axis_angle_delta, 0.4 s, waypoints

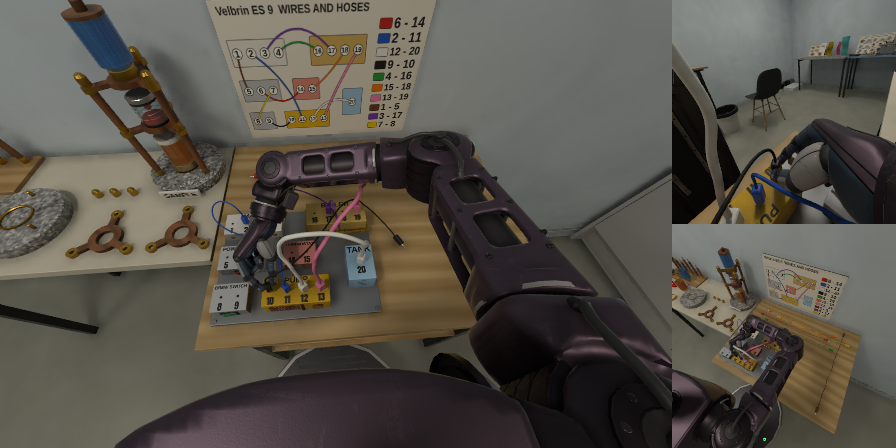R 283 107 80, -66 -27 -70, -38 93 0, 1, tips 12 30 104, 14 50 105, 6 38 52, -9 36 47, -18 35 43. Base. Head -5 57. Camera 121 -7 516, 54 -4 -84, -8 -100 0

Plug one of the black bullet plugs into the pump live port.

position: -0.1 0.0 -0.7; gripper: 0.0; thumb: 0.2 1.7 -0.7; index: 0.3 -1.7 -0.7; middle: 0.0 0.0 0.0; ring: 0.0 0.0 0.0; little: 0.1 -0.1 0.1
base: 0.0 0.0 0.0
head: -0.1 0.0
